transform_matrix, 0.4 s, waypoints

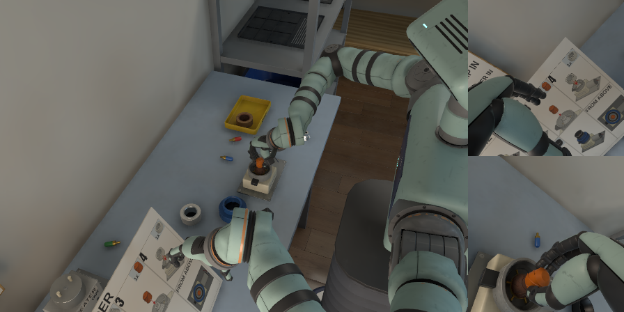R 433 -143 98, 0 -1 -100, 90 -44 0, 22, tips 13 23 104, 20 57 105, 5 57 105. L 382 326 308, 0 0 -100, -100 0 0, 81, tips 13 10 103, 18 -89 104, 3 -90 105. Base. Camera 168 637 990, 28 -63 -73, -93 -37 -4
right matrix: 0.441 0.898 -0.004 0.433 0.898 -0.441 -0.006 -0.143 -0.007 -0.001 -1.000 0.098; gripper: 0.022; thumb: 0.013 0.023 0.104; index: 0.020 0.057 0.105; middle: 0.005 0.057 0.105
left matrix: 0.001 -1.000 0.001 0.382 -1.000 -0.001 0.000 0.326 0.000 -0.001 -1.000 0.308; gripper: 0.081; thumb: 0.013 0.010 0.103; index: 0.018 -0.089 0.104; middle: 0.003 -0.090 0.105
base: 0.000 0.000 0.000

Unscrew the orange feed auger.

right matrix: 0.433 0.901 -0.005 0.433 0.901 -0.433 -0.007 -0.143 -0.008 -0.001 -1.000 0.098; gripper: 0.006; thumb: 0.014 0.035 0.101; index: 0.019 0.048 0.104; middle: 0.005 0.049 0.103
left matrix: 0.002 -1.000 0.001 0.382 -1.000 -0.002 -0.001 0.326 0.001 -0.001 -1.000 0.308
